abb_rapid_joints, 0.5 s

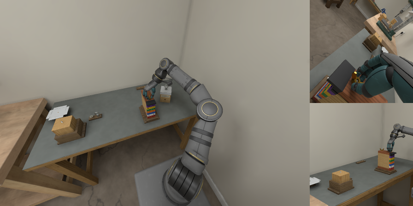R joints 57 58 91 70 -25 89 -70, 495 -6 203, 0 0 -100, 2 100 0, 10, tips 13 28 104, 20 50 105, 5 49 105. Torso joints 474. Base. Camera 18 131 630, 68 -24 -69, -34 -94 0
MoveAbsJ [57.4,58.1,91.1,70.2,-24.7,88.8,-69.7], vmax, fine, tool0;
g_MoveTo 9.5;
Set_thumb [12.6,27.7,104.0];
Set_index [19.8,50.3,105.4];
Set_middle [5.3,49.4,104.9];
Set_torso [473.9];
Set_base [0.0,0.0,0.0];

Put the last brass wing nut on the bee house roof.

MoveAbsJ [88.1,29.9,96.9,102.8,-19.1,46.5,-18.0], vmax, fine, tool0;
g_MoveTo 0.0;
Set_thumb [13.8,38.0,101.9];
Set_index [18.7,45.9,104.2];
Set_middle [5.4,44.9,103.2];
